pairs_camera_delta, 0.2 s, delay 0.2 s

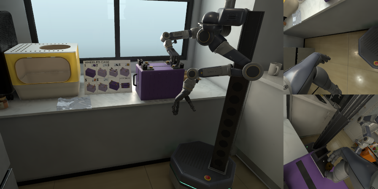R 266 -244 1599, -4 91 40, 63 34 -70, 29, tips 15 24 125, 24 69 126, 6 68 125, -10 40 66, -21 39 59. L 266 103 1199, 22 97 -5, 81 -21 -55, 96, tips 15 12 123, 21 -106 124, 4 -106 125, -13 -107 122, -28 -104 102. Base. Camera 1392, 3 -91 -41

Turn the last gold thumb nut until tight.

R: position x=+0 y=+1 z=+1 rotation rx=+0.3 ry=+3.6 rz=+1.4 grip=-22 thumb thumb_x=+0 thumb_y=+6 thumb_z=+0 index index_x=+0 index_y=-6 index_z=+0 middle middle_x=+0 middle_y=-4 middle_z=+1 little little_x=+1 little_y=+0 little_z=+0 | L: position x=+0 y=+0 z=+0 | base forward=+0 left=+0 turn_left=+0.0
